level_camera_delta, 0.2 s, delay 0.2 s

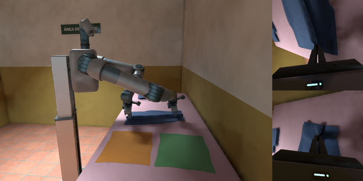R 328 517 1366, 28 78 56, 2 58 -82, 7. L -56 509 1303, 6 81 58, -9 58 -81, 5. Base. Camera 1371, 0 22 98, 100 2 0

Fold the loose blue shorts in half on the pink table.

R500505497503499500499 L498515492503501500502 B500500500
